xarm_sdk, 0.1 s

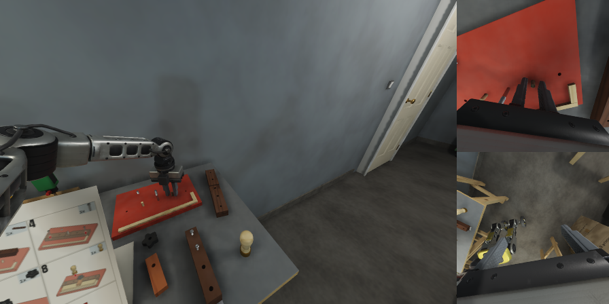R 301 -436 443, 0 0 -100, 0 -100 0, 110. L 505 386 36, 0 0 -100, 26 -96 0, 23. Base. Head 17 29. Camera 127 27 483, 84 26 -48, 29 -96 0
right.set_servo_cartesian([301.0, -436.3, 442.5, -180.0, 0.0, 0.0])
right.set_gripper_position(850)
left.set_servo_cartesian([505.2, 385.7, 35.9, -179.8, -0.2, 15.3])
left.set_gripper_position(176)
base.move(0.0, 0.0, 0.0)
head.move(17.1, 28.8)

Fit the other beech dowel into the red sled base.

left.set_servo_cartesian([505.2, 385.7, 38.9, -179.9, -0.2, 15.3])
base.move(0.0, 0.1, 0.0)
